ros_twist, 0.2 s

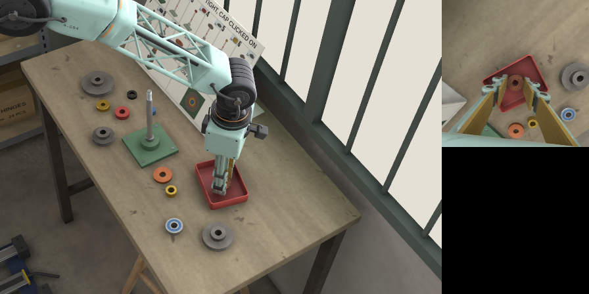R 927 -460 31, 0 0 -100, -77 -64 0, 41. Camera 309 -1225 1379, 39 49 -78, 84 -54 7

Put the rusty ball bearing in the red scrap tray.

twist: {linear: {x: 0.000, y: 0.000, z: 0.000}, angular: {x: 0.00, y: 0.00, z: 0.00}}
gripper: {position: 0.052}
